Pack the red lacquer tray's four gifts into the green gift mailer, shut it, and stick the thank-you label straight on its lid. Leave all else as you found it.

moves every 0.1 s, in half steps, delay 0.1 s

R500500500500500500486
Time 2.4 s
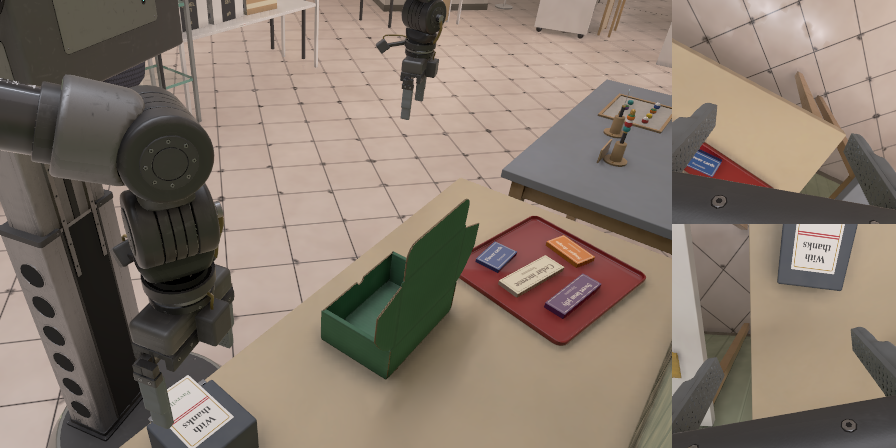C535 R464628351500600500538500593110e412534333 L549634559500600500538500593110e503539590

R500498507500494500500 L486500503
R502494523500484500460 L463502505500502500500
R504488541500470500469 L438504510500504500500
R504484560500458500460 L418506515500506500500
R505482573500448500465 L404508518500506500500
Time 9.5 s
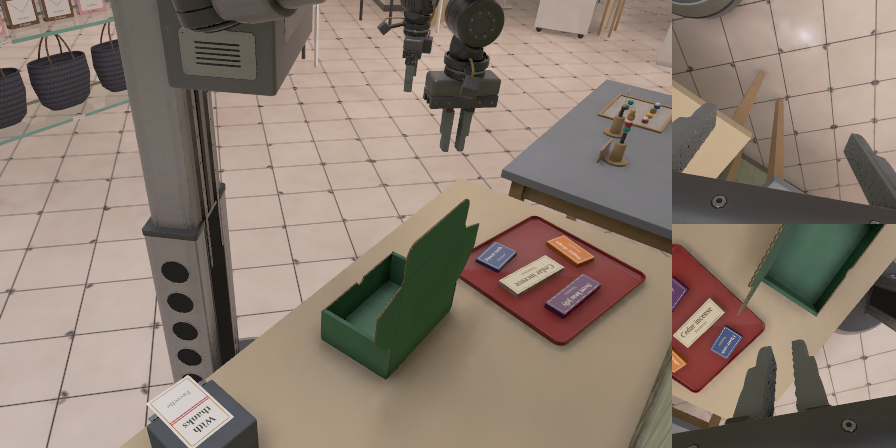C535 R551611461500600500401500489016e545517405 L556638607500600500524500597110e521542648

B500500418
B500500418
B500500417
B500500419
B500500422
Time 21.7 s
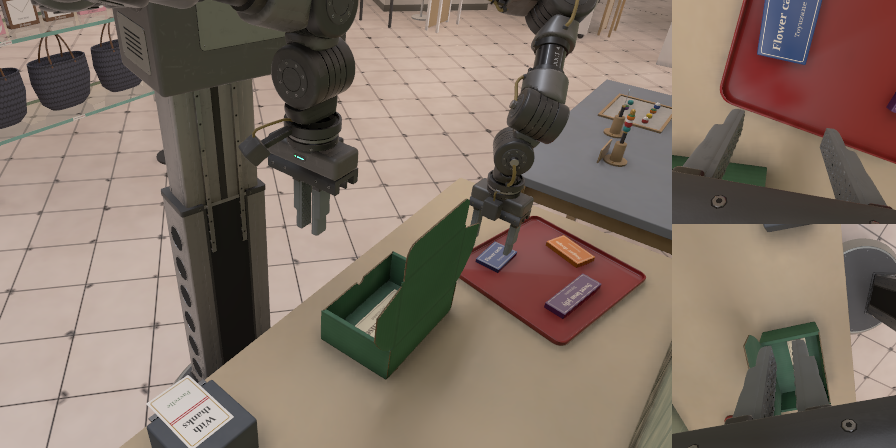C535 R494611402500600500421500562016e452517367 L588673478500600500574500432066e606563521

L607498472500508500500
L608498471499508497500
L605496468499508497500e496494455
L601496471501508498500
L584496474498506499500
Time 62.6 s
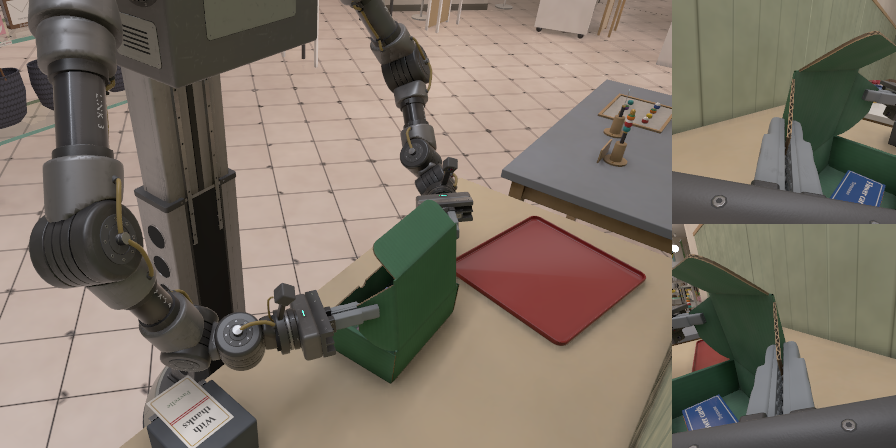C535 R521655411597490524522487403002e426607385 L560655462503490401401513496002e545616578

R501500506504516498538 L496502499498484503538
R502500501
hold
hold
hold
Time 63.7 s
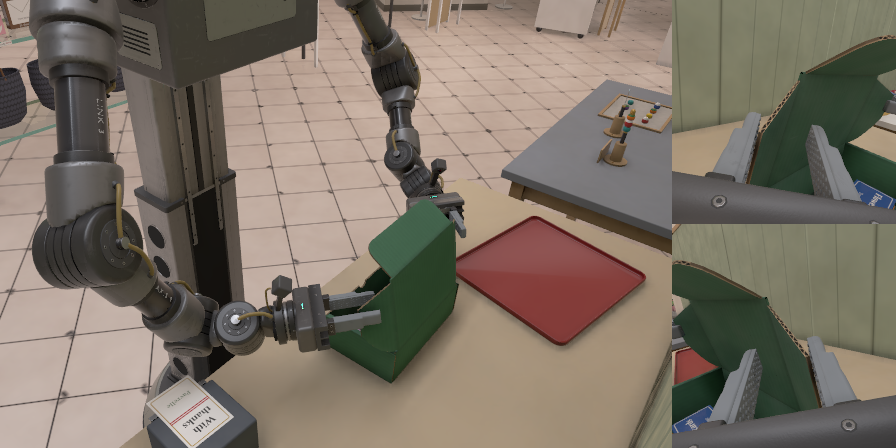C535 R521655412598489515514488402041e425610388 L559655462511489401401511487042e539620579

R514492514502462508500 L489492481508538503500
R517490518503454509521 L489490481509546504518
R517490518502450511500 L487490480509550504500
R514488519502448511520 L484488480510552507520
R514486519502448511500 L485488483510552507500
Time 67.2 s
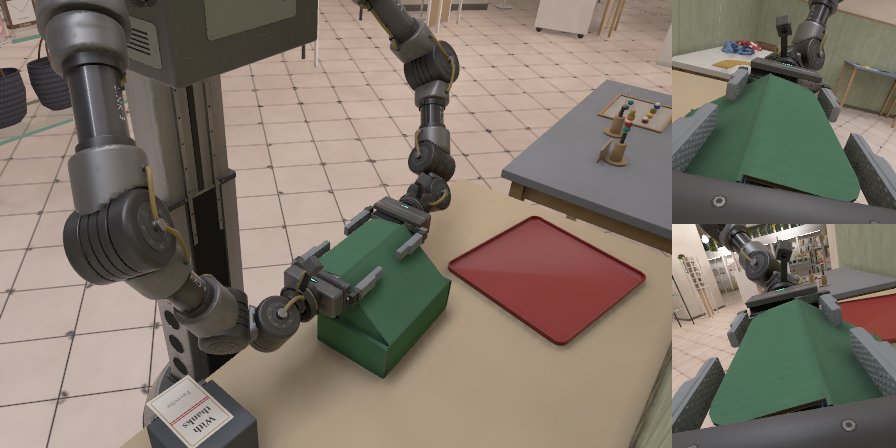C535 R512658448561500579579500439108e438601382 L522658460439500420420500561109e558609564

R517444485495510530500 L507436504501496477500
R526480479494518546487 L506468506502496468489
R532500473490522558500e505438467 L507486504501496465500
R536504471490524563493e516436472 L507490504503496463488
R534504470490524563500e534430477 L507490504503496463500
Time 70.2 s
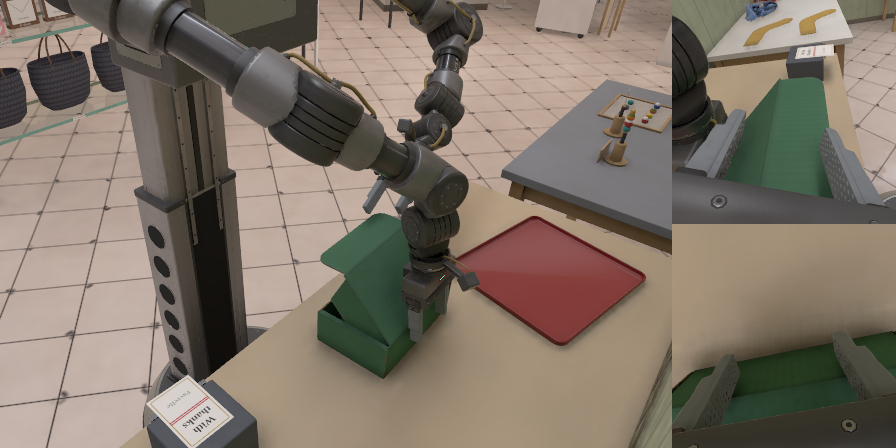C535 R548684430511599491440500420081e495578419 L525644463454531417427539556064e570592576

R496500502500502500500 L504544498
L505542496
L506542494
L509542494
L510540492
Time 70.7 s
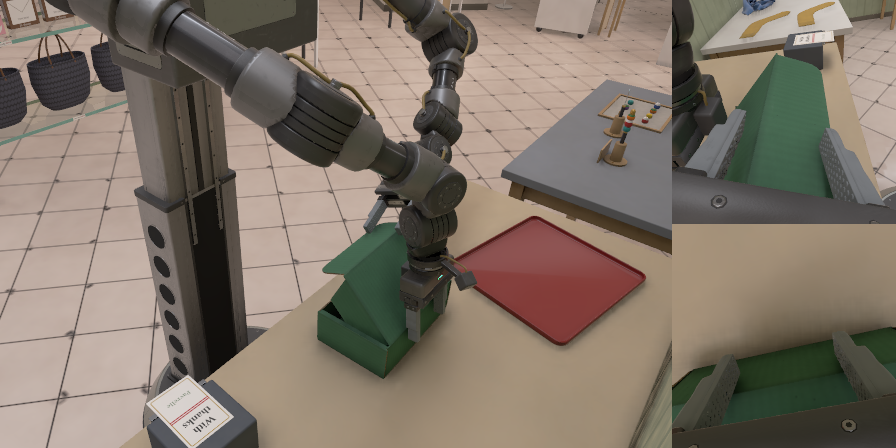C535 R547684431511599491439500421081e495578418 L526655462453531417427539556064e567597572

L514540490
L515540488
L515538488
L515536488
L513532492502500501500
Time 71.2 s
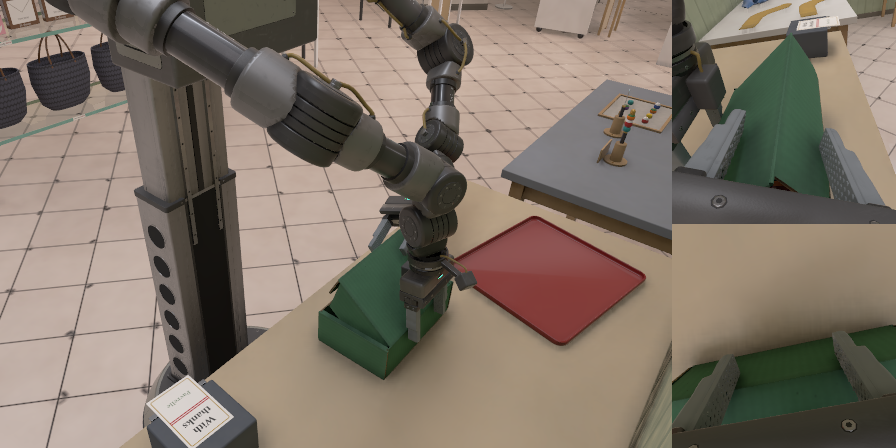C535 R547684431511599491439500421081e495578418 L529665459453531418427538556065e565602567

L508528496505500503500
L500526500507500507503
L495524504509500511500
R501486498 L491526506517498518508
R505462496 L490524508522498524500
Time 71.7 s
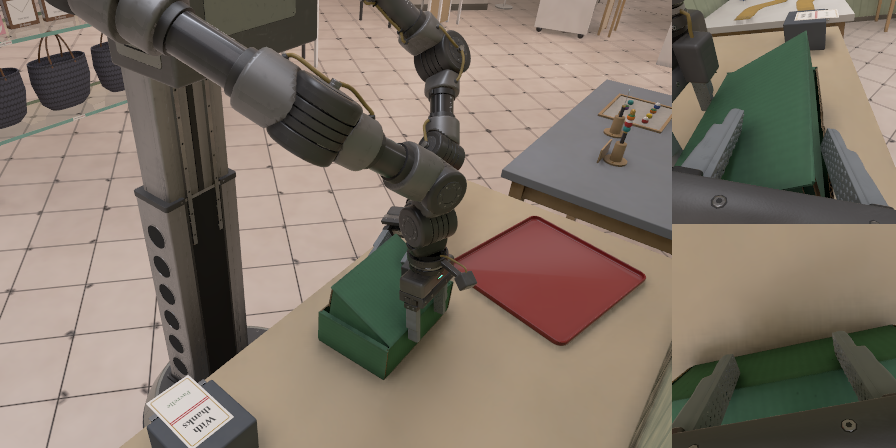C535 R547684431511599491439500421081e495578418 L529671459450531419425530559073e563604563

R501432491501502498496 L490522508525500528500
R492412487502506494500 L494520506526500529500
R465422477503512488481 L496518502525500528500
R432452469504520479500 L497514501521500523500
R408480466506526473484 L498494499514500514500
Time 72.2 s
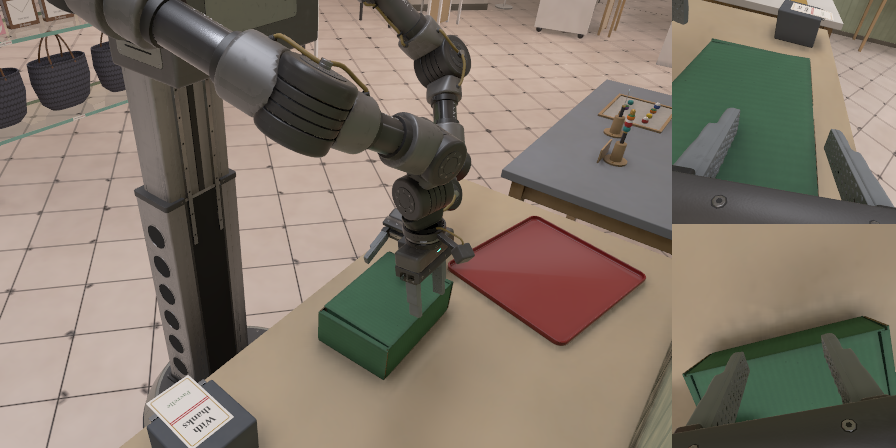C535 R543667427517598491434505425061e492567404 L528676460442534426421500561074e562606559

R398494466505528470500 L498462496510500507500
R397498468505528470486e394518406 L504448483513500494483
R394498468505528470500e386522418 L511456469523502479500
R398498469508528469492e374526426 L514470454533504469466
R397502468510528471500 L517476444540502464500
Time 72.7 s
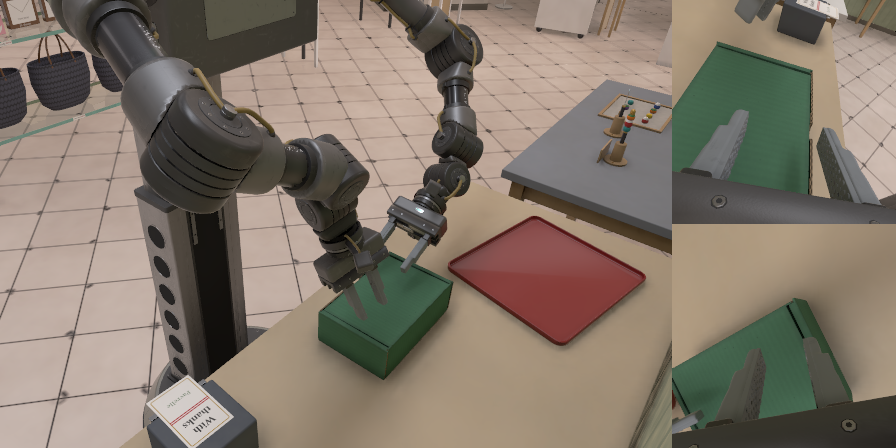C535 R518665419540591489422527443028e466570378 L530668456444547432421494561053e568599557

R398502469513526470500e322546443 L519478443540502464476
R404500471513522473500e295560463 L517478449536502467500
R409498471513520473500e285566492 L516480458535502468482
R404496468513522470500e285558517 L519478457535502468500
R400494463512522467500e311536529 L519478460533502469492
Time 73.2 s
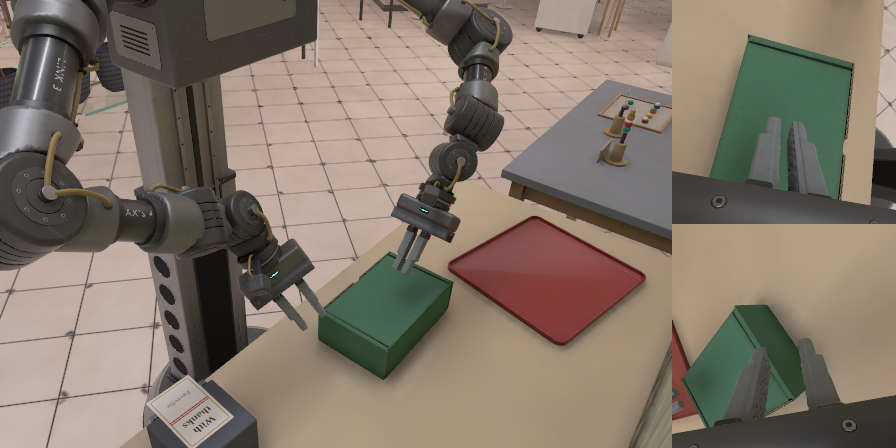C535 R493665412559580489422552465026e421582366 L534663442463581455421498561006e574585533

R395494459513522466500e342512532 L515480467526502474500
R395496459513522466500e373494529 L511488476519500482500
R394496461515522467500e394482526 L506494487511500491500
R396496465518520466500e414476522
R394494468519516467500
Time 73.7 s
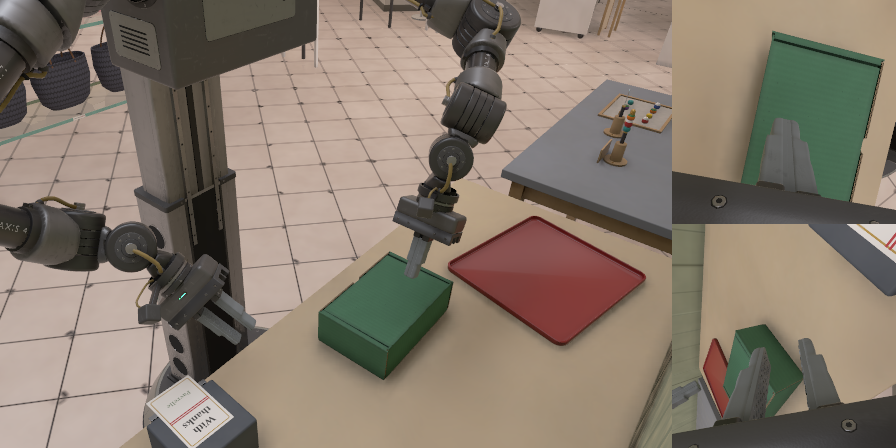C535 R467663402576563485435575488026e383584373 L537659436477593471421500561000e571574512

R396494469519514467500
R395496467522514467500
R393498466522514467500
R393502466522514467500
R409514471521512468500e466538545
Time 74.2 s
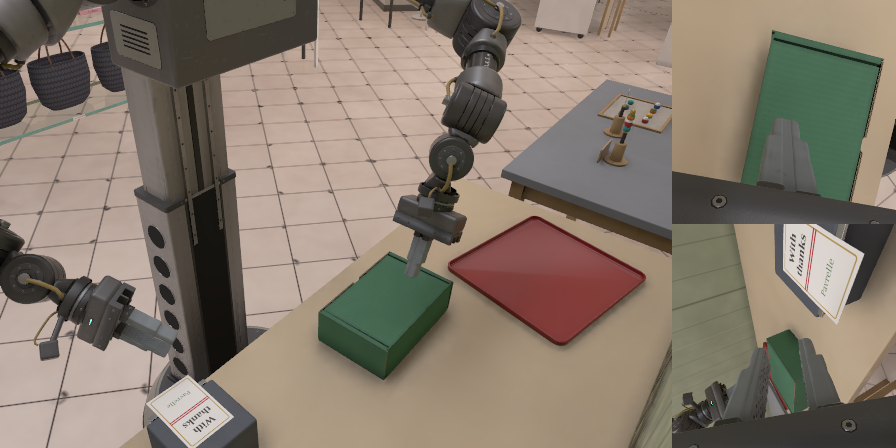C535 R440662393590542484460591511026e368578378 L537659436477593470421500561000e571574511

R448548478515508477500e474564557
R485576483509506487500e489580564
R510578488e504576555
R514560493e509552537
R512532496
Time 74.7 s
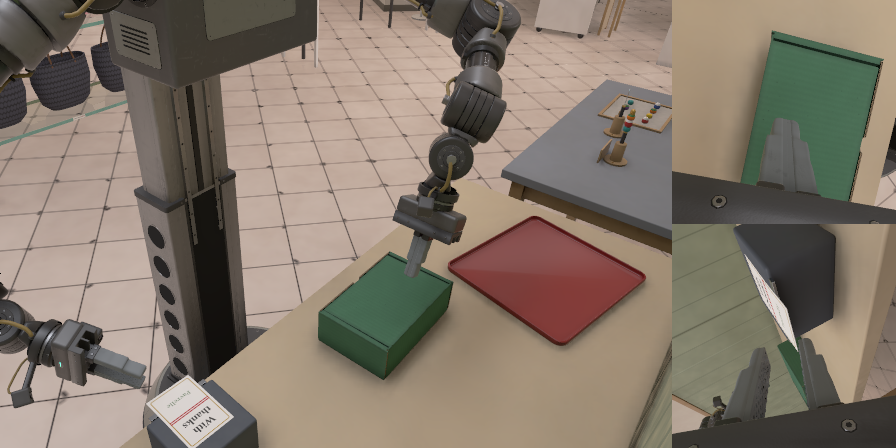C535 R432675388594529483475594523026e363593391 L537659436477593470421500561000e571574512

R504512501
hold
hold
R501500498500500500500
R514500497
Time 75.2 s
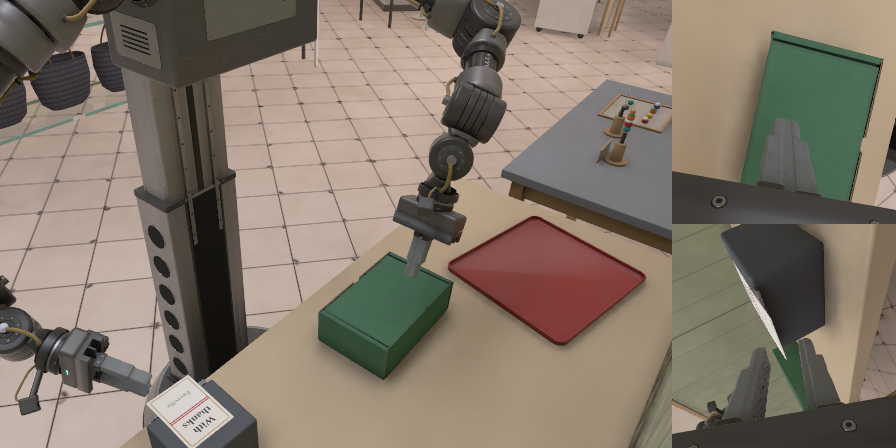C535 R433678388594530483474594523026e364597393 L537659436477593470421500561000e571574511

R527500496
R534500496
R535500494
R532498495
R528498494
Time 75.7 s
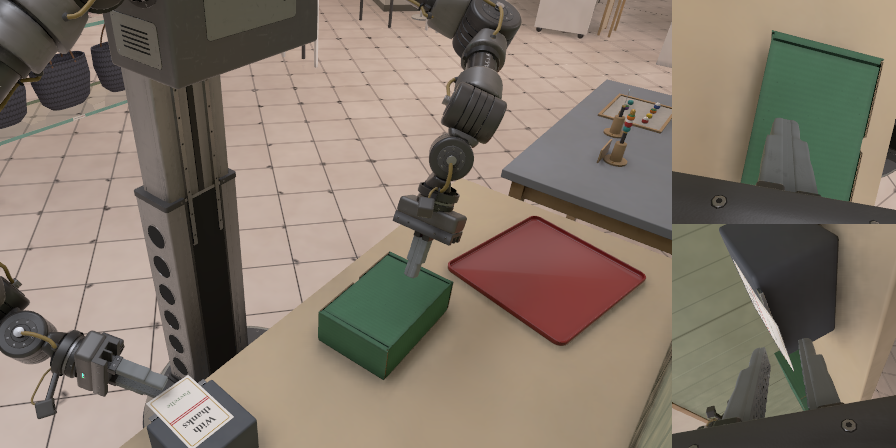C535 R440678387594530483474594523026e367597392 L537659436477593470421500561000e571574511

R517500497
R506500499
hold
R500498500500500500474
R500500500
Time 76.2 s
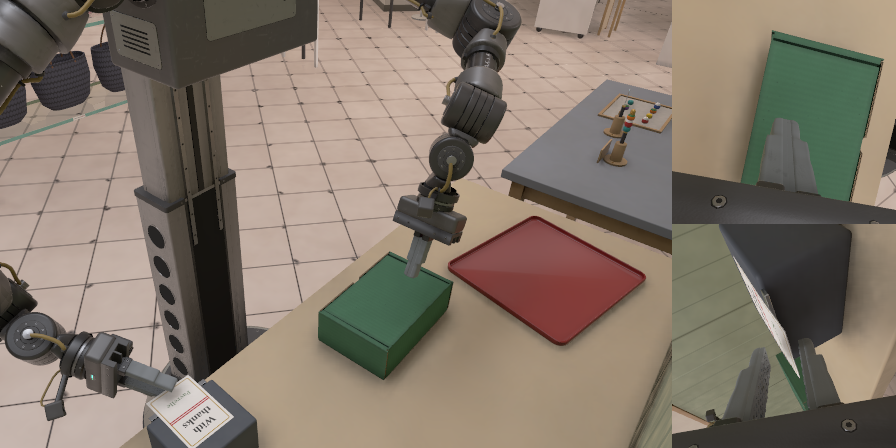C535 R443678386594530483474594523026e368597391 L537659436477593470421500561000e571574511

hold
hold
R499500502
R499498502
R499484502
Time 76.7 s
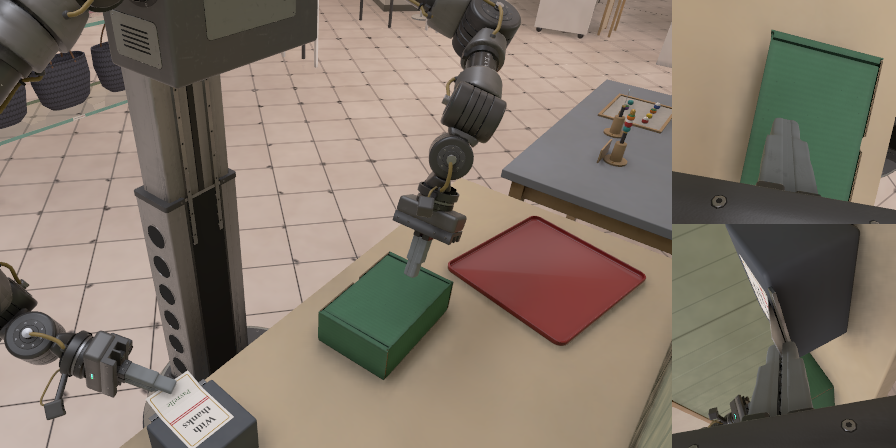C535 R443677386594528483476594522000e368597391 L537659436477593470421500561000e571574511

R499466502 L500500500
R498450503
R501436506
R512430510
R537444527499498497500
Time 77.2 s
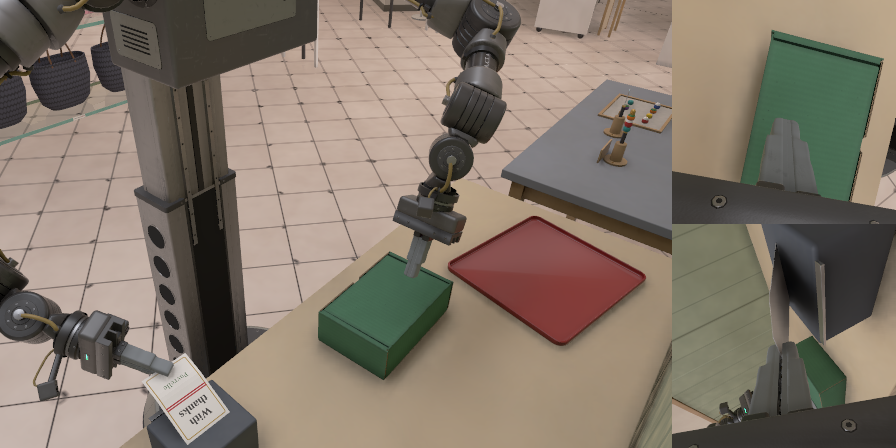C535 R443666387594530483474594523000e365588386 L537659436477593470421500561000e571574511

R562466548498498496500e517508492
R582486564498498496500
R591498569498498496500
R591504572498496496500
R591504572496496495500
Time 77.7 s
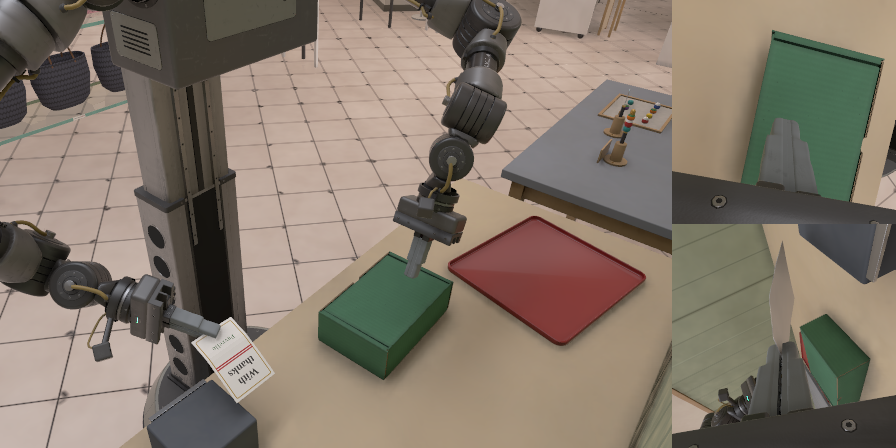C535 R462660401595527484477595521000e369591385 L537659436477593470421500561000e571574511

R591504572
R591502569497498498500e559564530
R593502573497498498500e566564531
R593504573498498496500
R590506571498496496500
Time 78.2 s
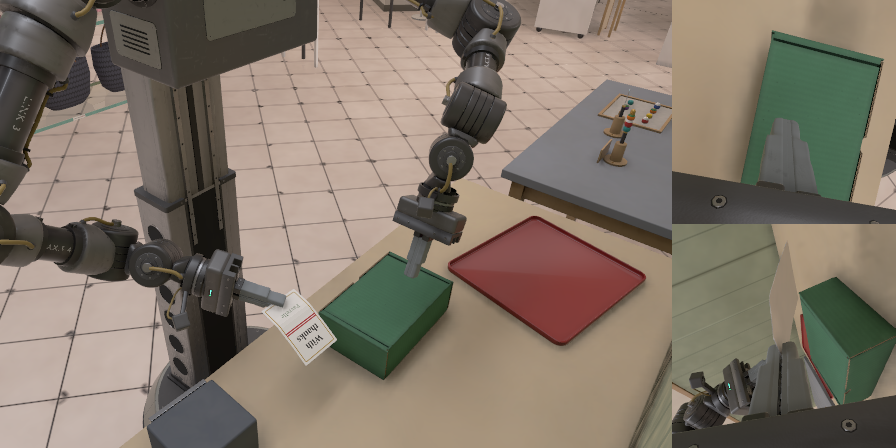C535 R486661420596523485479596517000e383608392 L537659436477593470421500561000e571574511

R591504569498496496500
R591504569497498498500
R591504572497498498500e579548555
R590502571497498498500e582542554
R588502570498498496500e578536556
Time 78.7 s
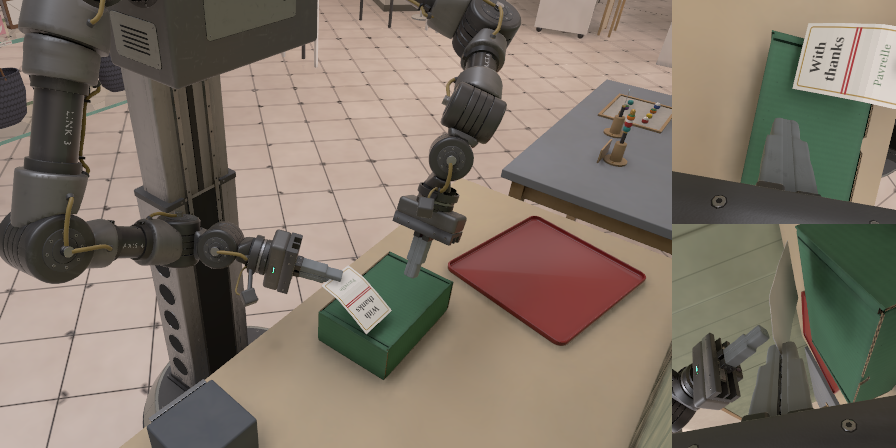C535 R509662438597520487482597514000e401623406 L537659436477593470421500561000e571574511

R571504559
R552502541498498499500
R528502523
hold
R500500500
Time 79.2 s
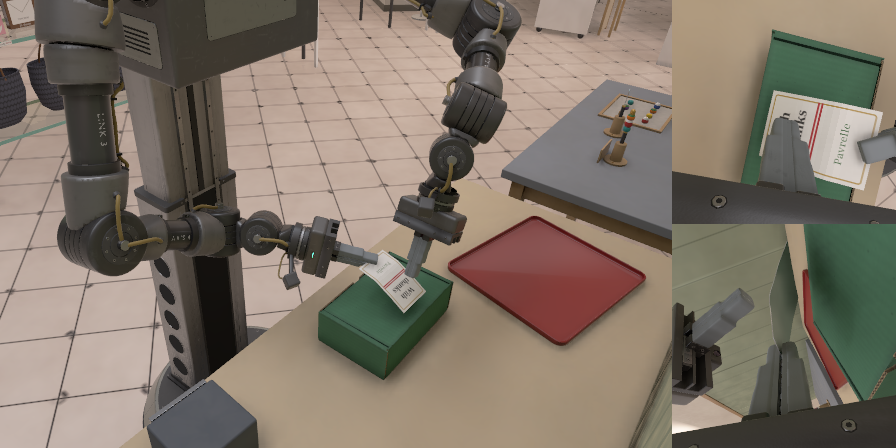C535 R524663449598518488484598512000e415629417 L537659436477593470421500561000e571574511

hold
hold
R497516501 L497522501
R492532502 L494544501
R490540501500498500500 L492558502
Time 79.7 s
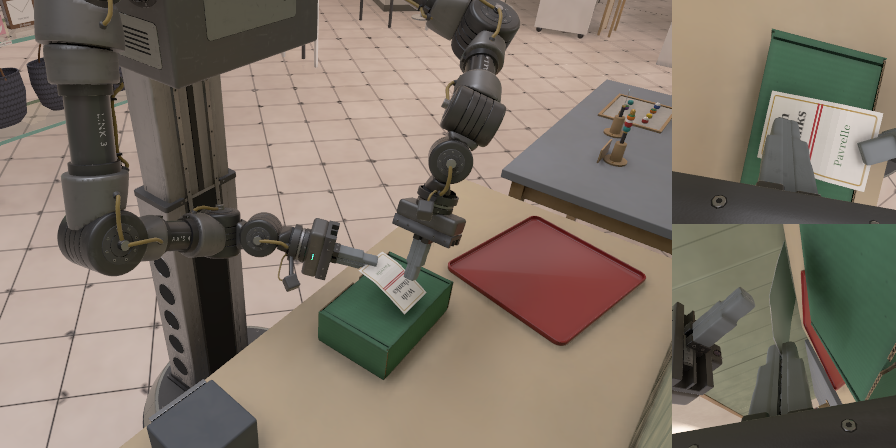C535 R523665449598518488484598513000e415629417 L537662436477593470421500561000e570575511

R492538502 L494556501
R492540502500498500500 L494558501
R493536503 L497554501
R494522501 L499544502
L502532501
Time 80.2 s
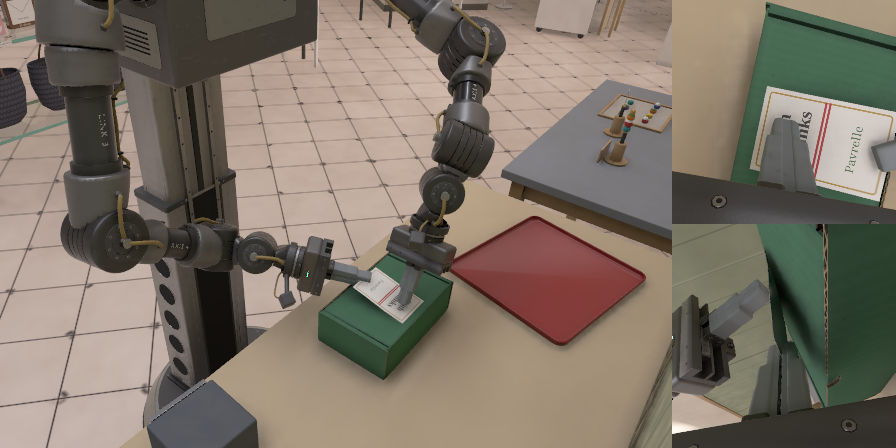C535 R521674450598518489484598512000e415631421 L536677436477593471421500561000e565583510

L500516500
R500500500 L500510500
L498492503
L490476508
L472470520
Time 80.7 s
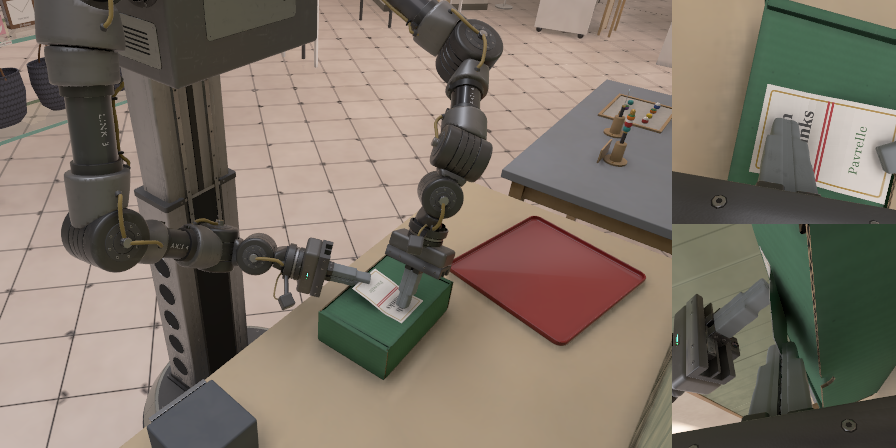C535 R521675450598518489484598513000e415631422 L535677437477593471421500561000e564585510

L457482536
L464506529
L482526512
L496532502
L501526498
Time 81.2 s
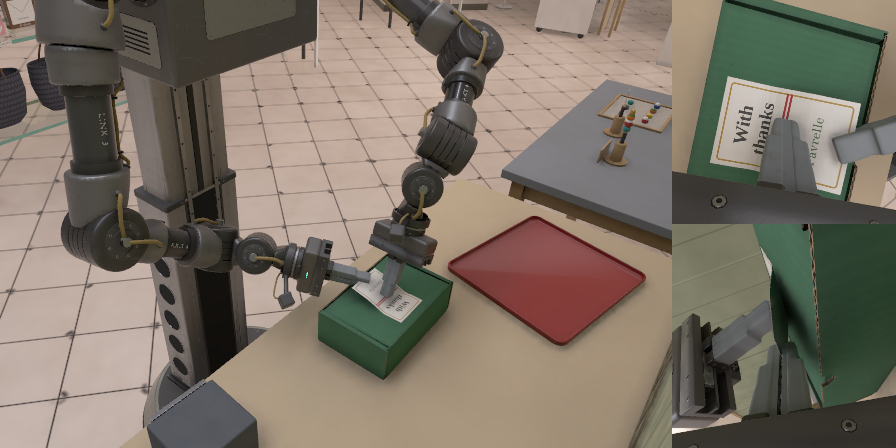C535 R521675450598519489483598512000e415631421 L528677442477593470421500561000e566586514

L502524501
R503490499499500497510
R503488499499500494508
R503486499499500494515
R497492501
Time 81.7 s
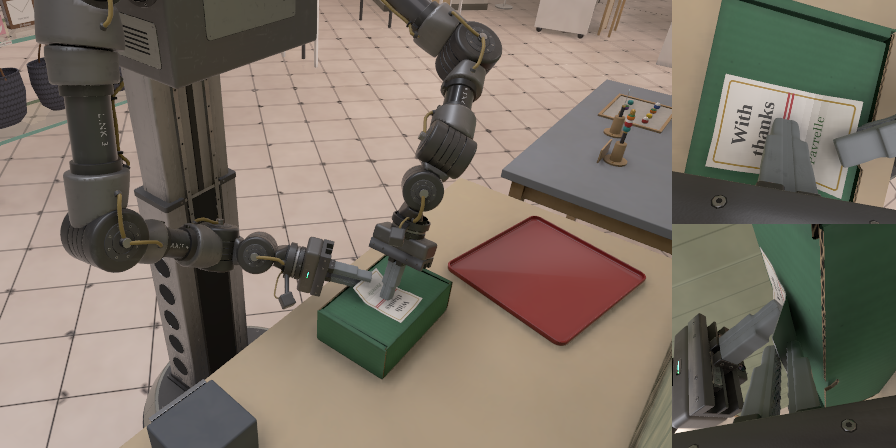C535 R522674450598518489483598513008e415631421 L528679442477593470421500561000e565587514

R498494499
R499498497
R499500497
R491502506
R480500516e491502503
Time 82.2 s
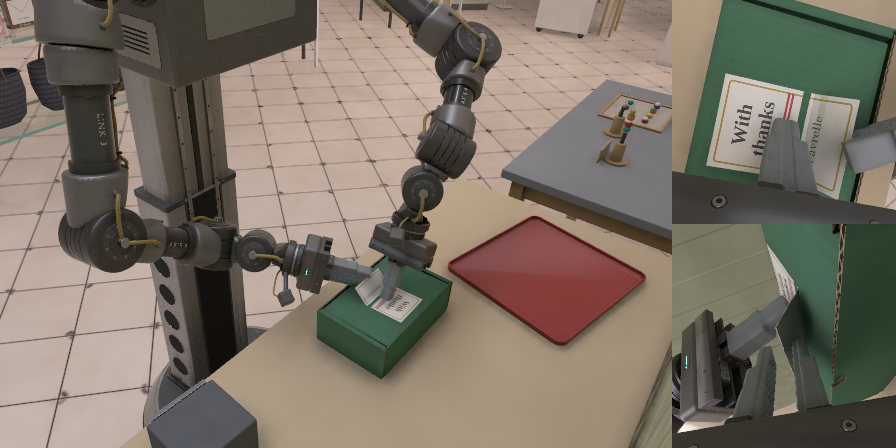C535 R521673450598518489484598512016e414631421 L528678442477593470421500561000e565587514

R474500521e489502505
R475498517e485500505 L501508498
R481482504 L497484501
R483462489500500500504 L491462506
R478446471500496500500 L470460521
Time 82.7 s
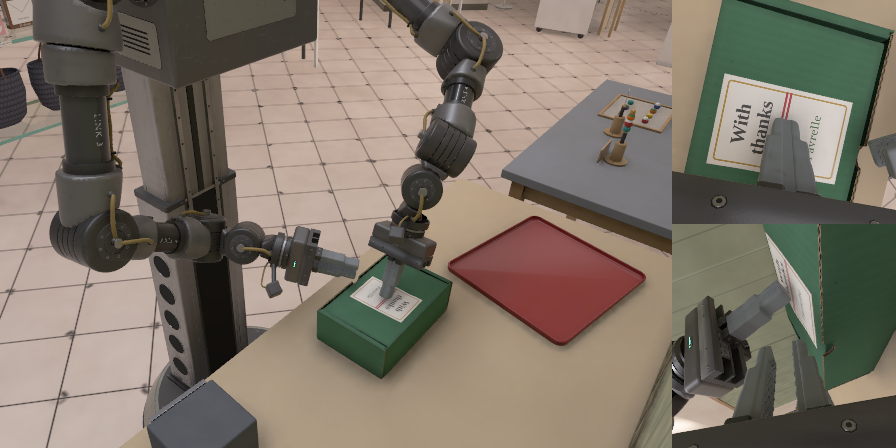C535 R515670453598518489484598512016e411631421 L528676442477593470421500561000e566587514

R467440459501490498512 L451482537
R455448444502482497500 L459514530
R451462436505478496508 L485536512
R451472429505476496500 L499542502
R455474434505476496504e464424409 L503534499
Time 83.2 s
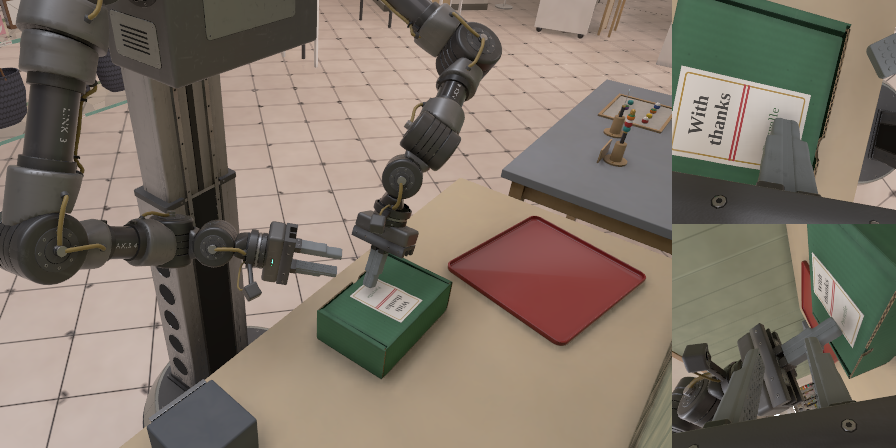C535 R505658440599517502483598513036e401620401 L521677448477593470421500561000e566588517

R463478447502480497500 L500518500
R472484462501486498500 L500510500
R485492478503492499500 L500490500
R497498491 L502462504502500501513
L513430513
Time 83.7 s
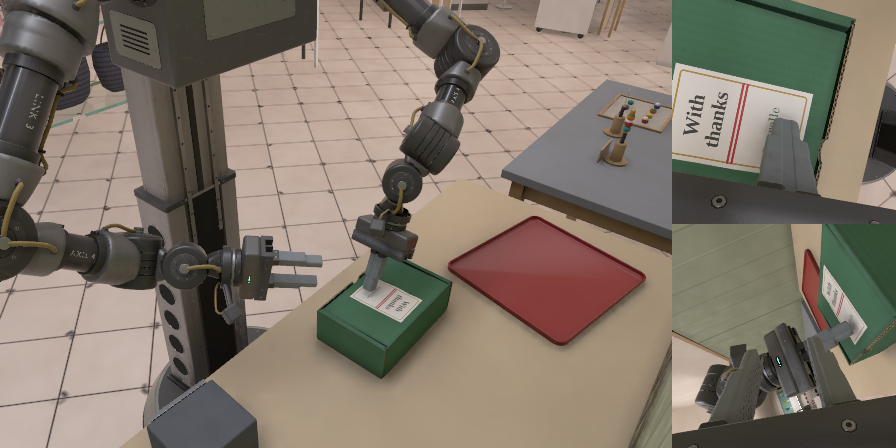C535 R497653430598515515483598513040e394606385 L521677448477593471421500561000e566589517

L523412530500500500531
L531410544
L535418549500500500521
L533436541
L525454528
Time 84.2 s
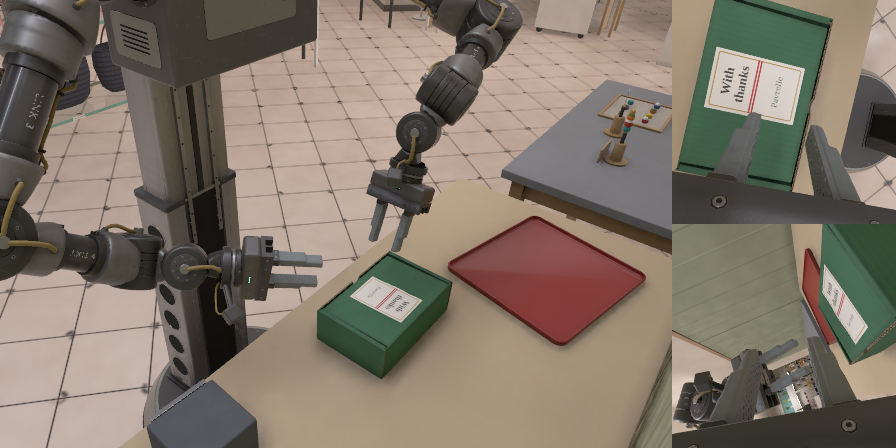C535 R497653430598515515483598513040e394606385 L528656457478593470421501561040e576577525

L512476515
L504490505
hold
hold
hold
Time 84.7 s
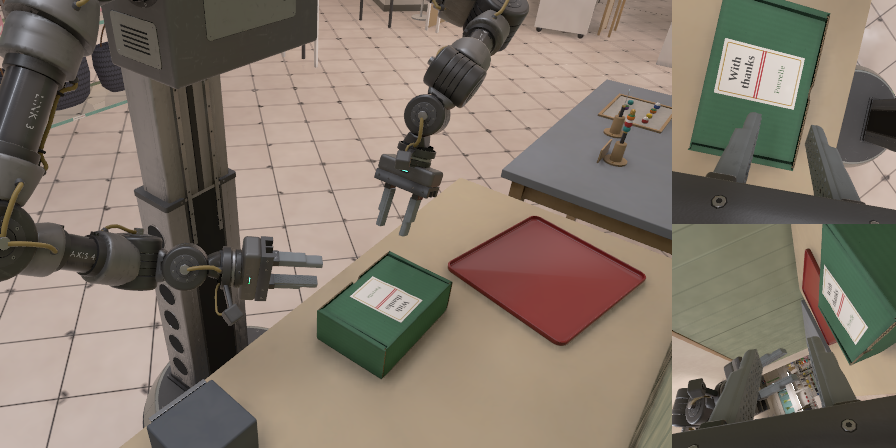C535 R497653430598515515483598513040e394606385 L530652460477593470421500561040e579572530

hold
hold
hold
hold
hold
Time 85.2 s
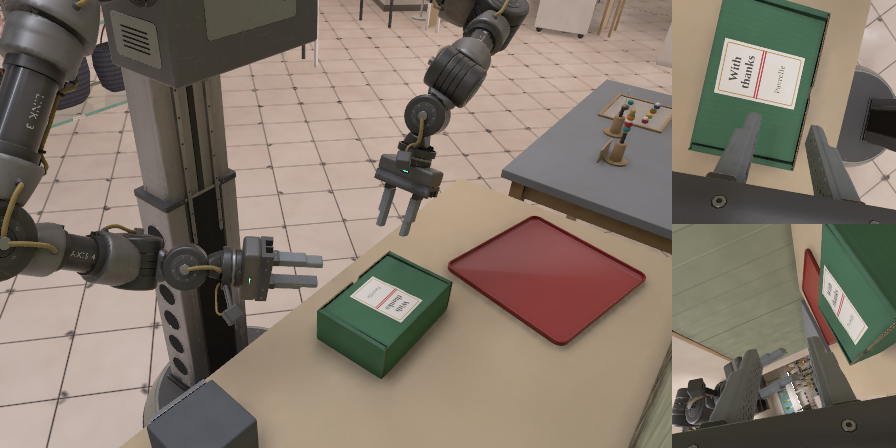C535 R497653430598515515483598513040e394606385 L530652460477593470421500561040e579572530

done
